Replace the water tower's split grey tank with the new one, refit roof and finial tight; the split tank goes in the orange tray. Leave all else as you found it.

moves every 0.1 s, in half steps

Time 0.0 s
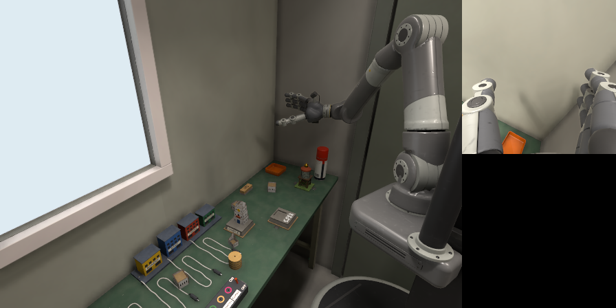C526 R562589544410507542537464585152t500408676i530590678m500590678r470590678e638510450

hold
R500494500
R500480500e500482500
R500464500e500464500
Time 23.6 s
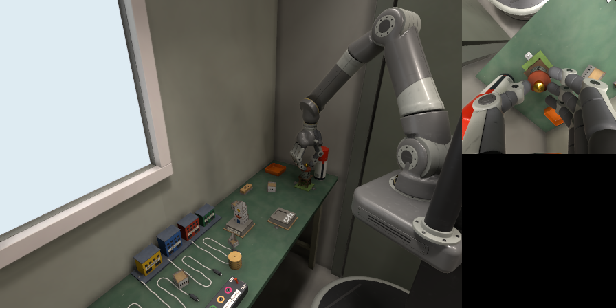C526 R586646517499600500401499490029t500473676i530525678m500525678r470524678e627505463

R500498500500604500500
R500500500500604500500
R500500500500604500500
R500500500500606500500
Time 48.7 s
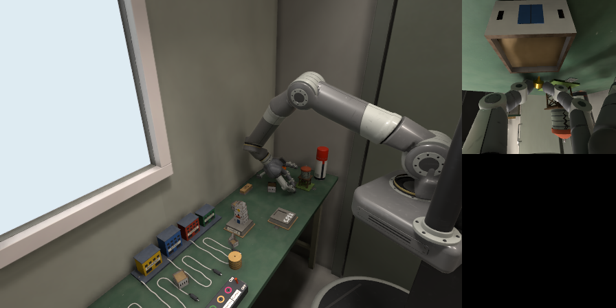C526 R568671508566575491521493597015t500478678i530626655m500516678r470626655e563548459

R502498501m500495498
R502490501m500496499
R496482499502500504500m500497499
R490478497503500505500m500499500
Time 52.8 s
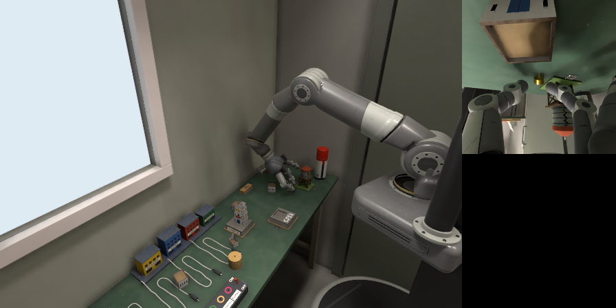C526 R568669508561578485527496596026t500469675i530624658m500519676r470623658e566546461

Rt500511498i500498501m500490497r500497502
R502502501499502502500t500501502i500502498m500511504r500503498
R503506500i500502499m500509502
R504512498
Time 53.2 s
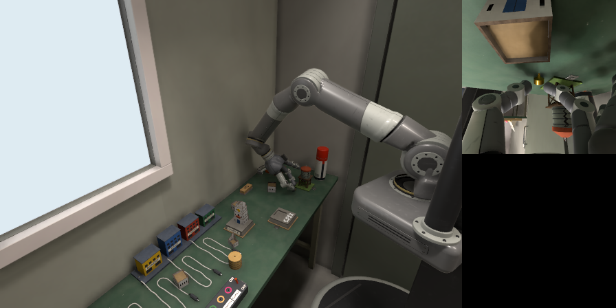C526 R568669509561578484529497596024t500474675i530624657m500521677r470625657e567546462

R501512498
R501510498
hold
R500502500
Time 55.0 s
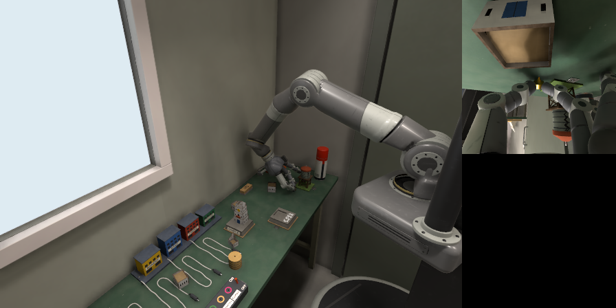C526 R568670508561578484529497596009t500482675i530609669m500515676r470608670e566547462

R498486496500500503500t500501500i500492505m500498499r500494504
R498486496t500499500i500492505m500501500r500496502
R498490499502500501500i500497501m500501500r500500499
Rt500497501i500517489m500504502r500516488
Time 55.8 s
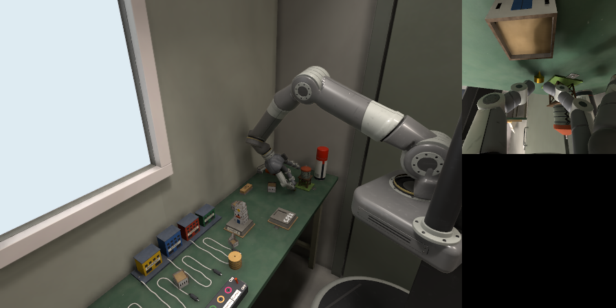C526 R567668508560579484529497596014t500480676i530622659m500518678r470624658e567544461

hold
Ri500503497
Ri500503497
Ri500503497
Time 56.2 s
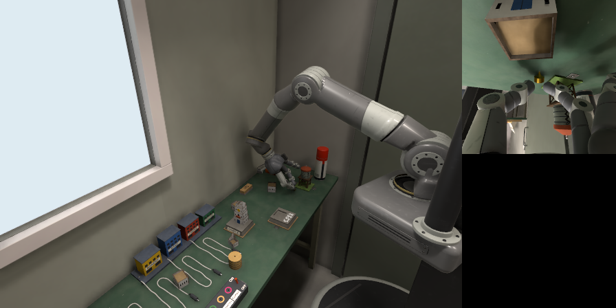C526 R567668508560579484529497596014t500480676i530619662m500518678r470625657e567544461

hold
Ri500503497
Ri500503497
hold
Ri500505496
Rt500495500i500507495m500505500r500501498
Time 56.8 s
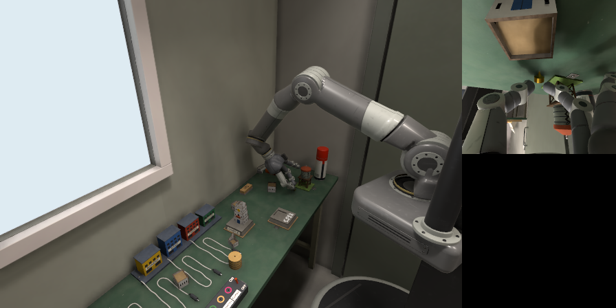C526 R567668508560579484529497596015t500480676i530617663m500518678r470625657e567544461

hold
Ri500507493r500502498
hold
hold
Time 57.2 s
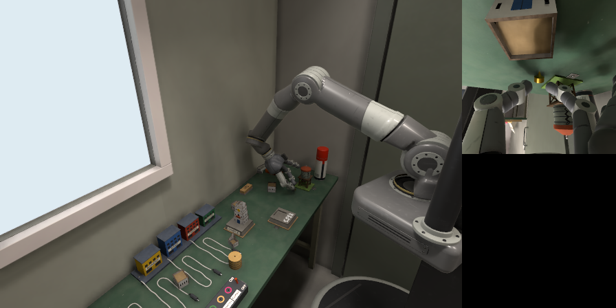C526 R567668508560579484529497596024t500475676i530625656m500523678r470627655e567544461

hold
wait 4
R503502500497502503500i500499501
R506504500496502507500
R507504501495502512500
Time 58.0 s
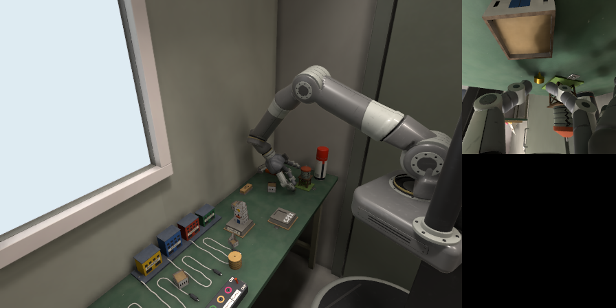C526 R568669508557580483530499595024t500475676i530625656m500523678r470627655e568544462

R506504500495504512500i500499501
R504508501i500499501
R500510500i500499501
R500510500i500499501
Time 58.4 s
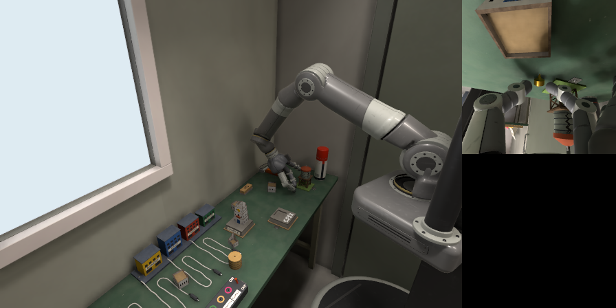C526 R569670508553582480531503595024t500475676i530624657m500523678r470627655e571543464

R500506500
R502504501
R500504500
hold
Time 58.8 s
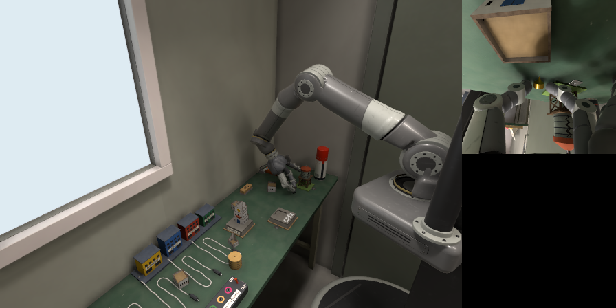C526 R569672508553582480531503595024t500475676i530624657m500523678r470627655e570543465

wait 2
Rt500503500m500498500
hold
Rt500503500
Rt500502500m500498500
Rm500498500
Rm500498500
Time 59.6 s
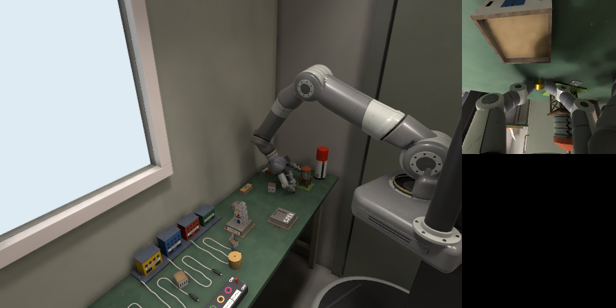C526 R569672508553582480531503595018t500479676i530624657m500520678r470627655e570543465

Rm500498500
Rt500501500m500498500
Rt500502500m500498500
Rt500503501m500498500
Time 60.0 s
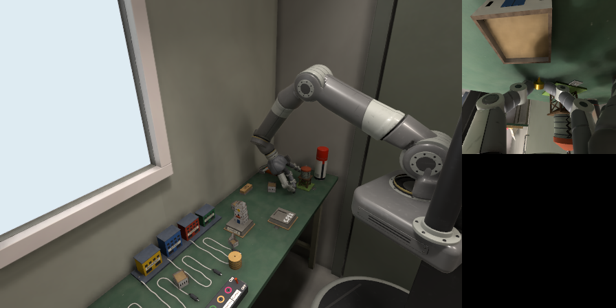C526 R569672508553582480531503595017t500479676i530624657m500519678r470627655e570543465

hold
Rm500497499
Rt500496500m500500499
Rt500498499m500502499
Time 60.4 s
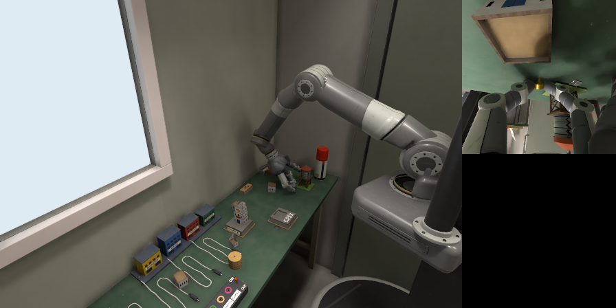C526 R569671508553582480531503595018t500478677i530624657m500520678r470627655e570543465

Rt500498499
Rt500498499
Rt500497500
Rt500499500m500499500
hold
Rt500501500
hold
Rt500501500
hold
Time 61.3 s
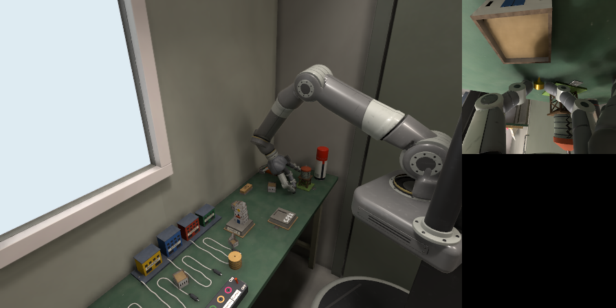C526 R569672508553582480531503595020t500477676i530624657m500520678r470627655e570543465

hold
Rt500502500m500498500
hold
Rt500502500
hold
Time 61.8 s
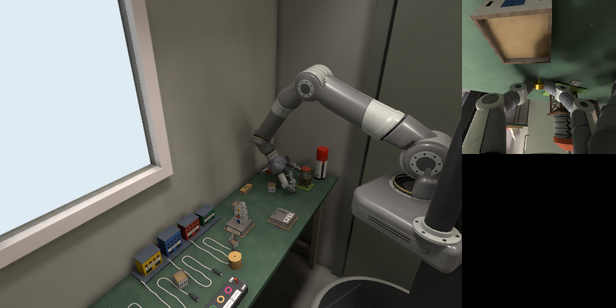C526 R569672508553582480531503595018t500478676i530624657m500519678r470627655e570543465

Rt500503500m500498501
hold
Rt500504499m500498500
Rm500497499
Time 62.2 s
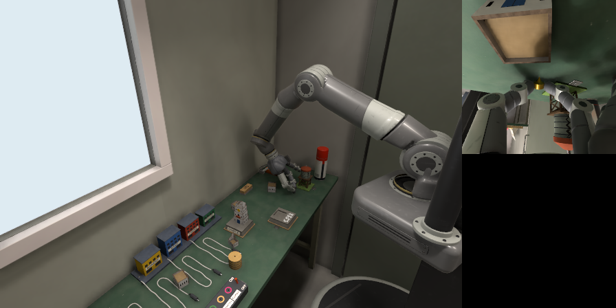C526 R569671508553582480531503595017t500479676i530624657m500519679r470627655e570543465

Rm500498499
hold
Rt500502498m500499499
hold
Rt500500499m500498499
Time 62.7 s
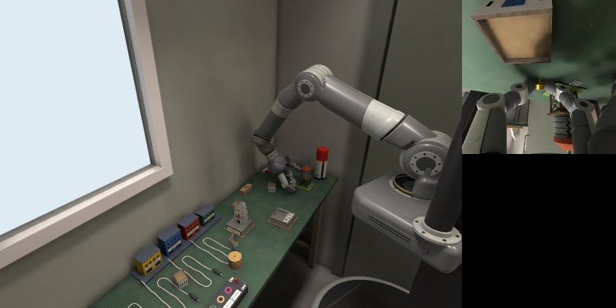C526 R569672508553582480531503595017t500480675i530624657m500520678r470627655e570543465

R500498500m500497499
R500494500t500499501m500496499
R500492500m500498500
R500490500t500501501m500498499
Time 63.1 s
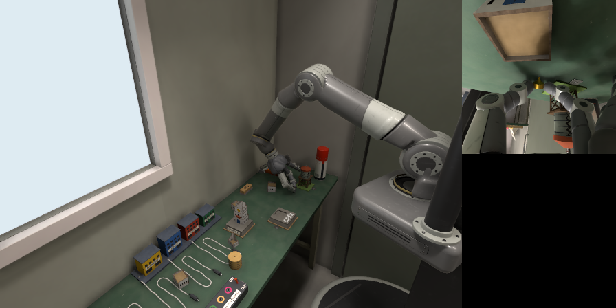C526 R569671508553582480531503595018t500478676i530624657m500519678r470627655e571543464

R500490500
R500490500
hold
R500498500m500501501
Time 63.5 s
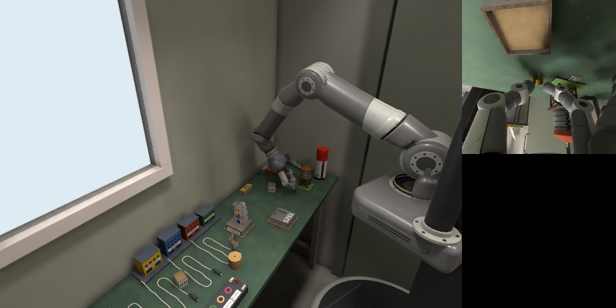C526 R569669508553583480531503595015t500480676i530624657m500517677r470627655e571541464

hold
Rt500499500
hold
hold
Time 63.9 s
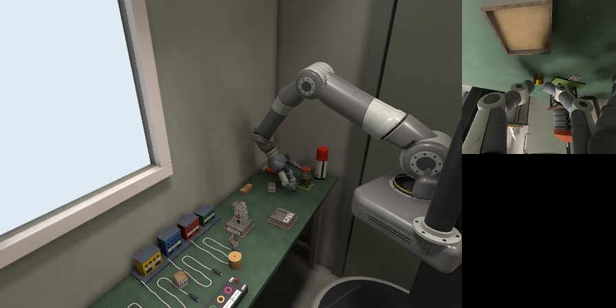C526 R569669508553582480531503595016t500479676i530624657m500519678r470627655e571541464

hold
hold
hold
hold
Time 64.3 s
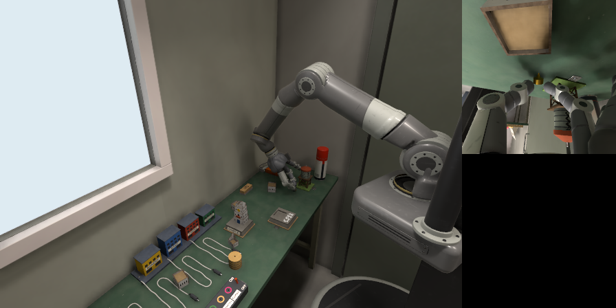C526 R569669508553582480531503595017t500479676i530624657m500519678r470627655e571542464

hold
hold
hold
hold
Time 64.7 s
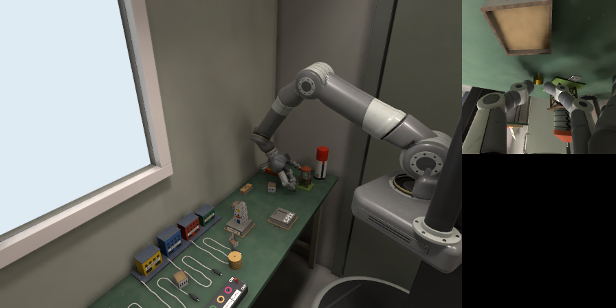C526 R569669508553582480531503595017t500479676i530624657m500519678r470627655e571542464

hold
hold
hold
hold
R500492500505498504500i500503498
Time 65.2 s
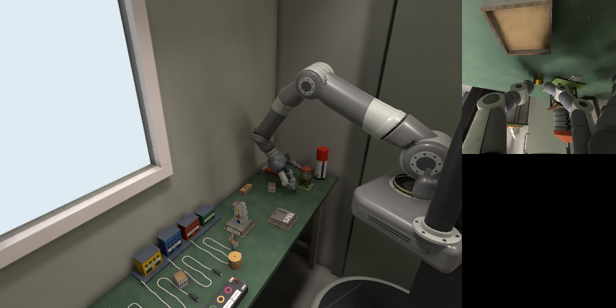C526 R569669508553583481531502595017t500479676i530624657m500519678r470627655e571542464

R498486499510498506500
R497484497512498508500
R497488497510498506500
R500492500507498504500
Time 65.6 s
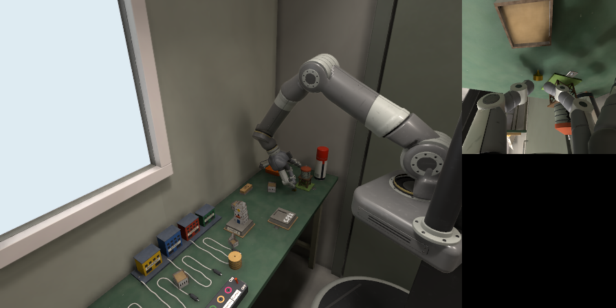C526 R568666508549586488530496595016t500479676i530627655m500519678r470627655e572535460

R500498500
R500500500
hold
hold
Rt500490503m500510503
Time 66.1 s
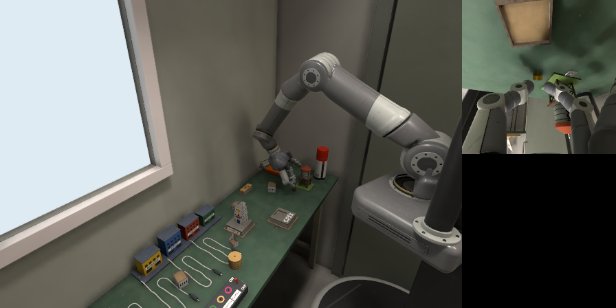C526 R568666508549587489529495595017t500479676i530627655m500519678r470627655e573534459

Rt500470507i500499501m500533506r500499501
Rt500443503i500498501m500553503
Rt500442498i500498502m500556497r500498502
Rt500454493m500541494
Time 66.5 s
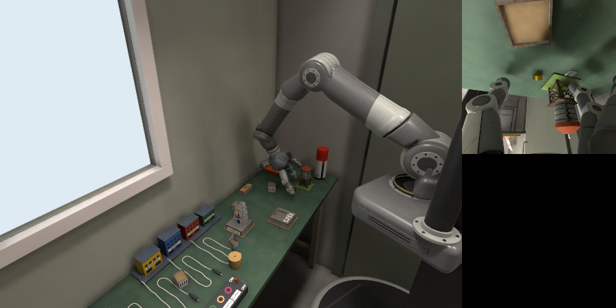C526 R568666508549587489529495596129t500424681i530625657m500576682r470625656e573534459

Rt500476494r500499501
Rt500489496
hold
Rt500502498m500497499
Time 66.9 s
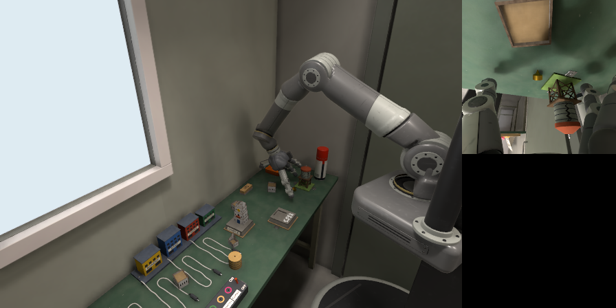C526 R568666508549587489529495596152t500409677i530625657m500590679r470625657e573534459

Rt500510499m500489499
Rt500510499
Rt500510499m500490499
Rt500508500m500489500
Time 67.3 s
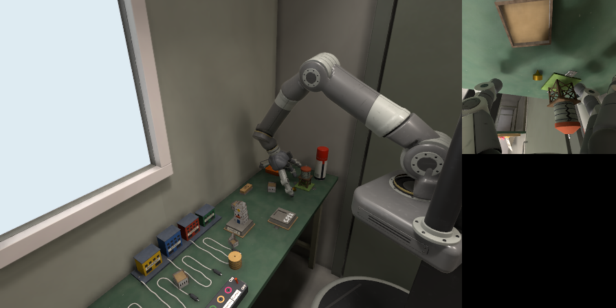C526 R568666508549587489529495596131t500421676i530625657m500576678r470625657e573534459

Rt500507500m500488500
Rt500507500m500488500
Rt500507500m500488500
Rt500507499m500488500
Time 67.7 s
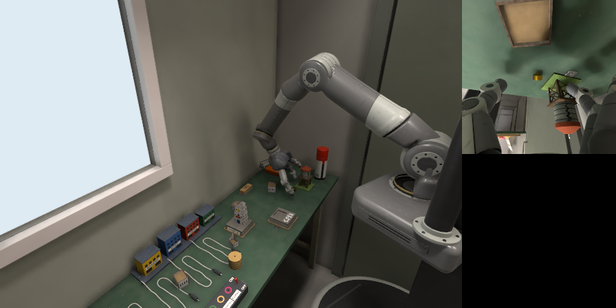C526 R568666508549587489529495596108t500429676i530625657m500561678r470625657e573534459

Rt500507499m500488500
Rt500508500m500488500
Rt500509500m500488495
Rt500510500m500488489
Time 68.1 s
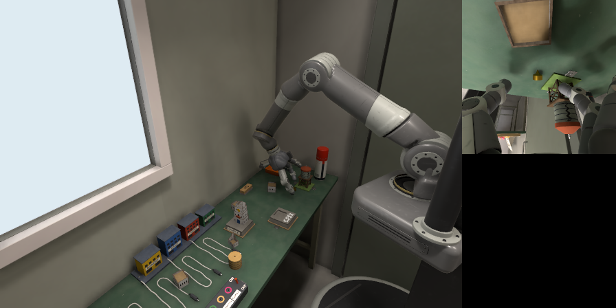C526 R568666508549587489529495596083t500438676i530625657m500545675r470625657e573534459

Rt500510500m500487483
Rt500510500m500489487
Rt500509499m500489493
Rt500511492m500497498
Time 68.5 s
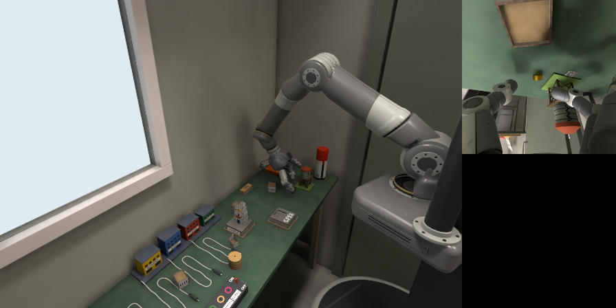C526 R568666508549587489529495596057t500449675i530625657m500530660r470625657e573534459

R500502500t500512488m500495500
R503504500t500513484
R503506500t500512488
R503506500t500509493
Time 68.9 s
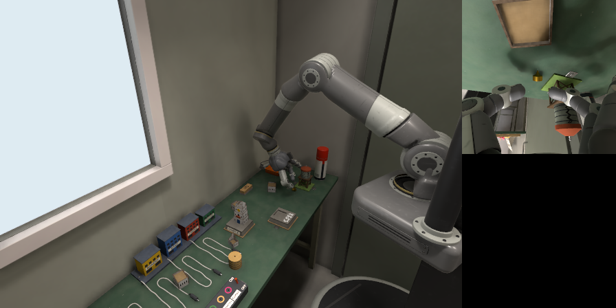C526 R569667508549587489529496595037t500466658i530625657m500527660r470625657e572534459

Rt500506498
R501504498t500495505m500496499r500499501
R501506498t500501502i500497503m500487494r500496504
R503506500t500503500i500500499m500501500r500500499
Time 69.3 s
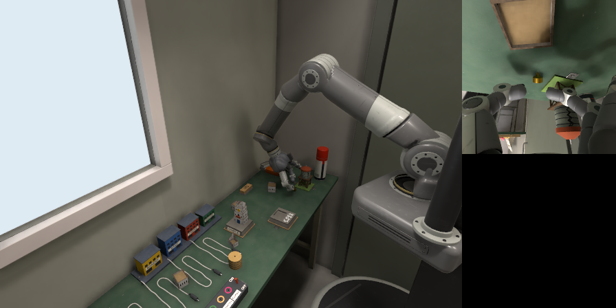C526 R569668507549587489529495596029t500467660i530623658m500519657r470623659e572535459

R503504500t500505498i500501499r500501499
R503504500r500504496
R501506498
R500506500
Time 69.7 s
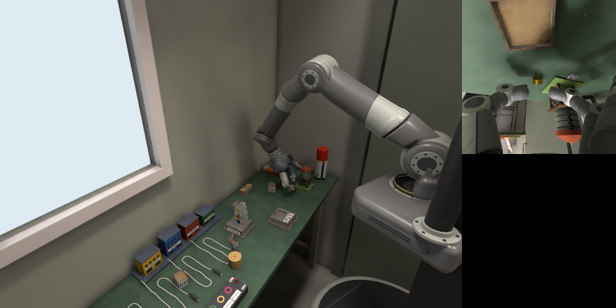C526 R569669507549587489529496596032t500471658i530625657m500526660r470622659e572536460

hold
hold
hold
R504512498
R506522500
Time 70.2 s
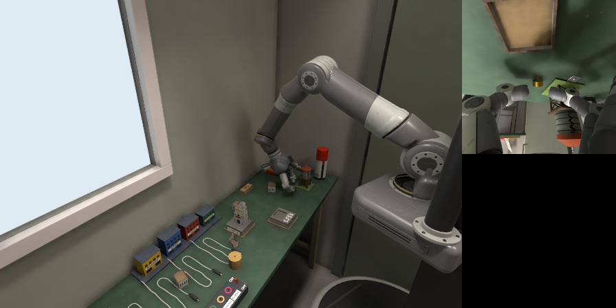C526 R570671507549587489529496596032t500471658i530625657m500526660r470622659e572536460

R504524498
R500516500
R500508500
hold
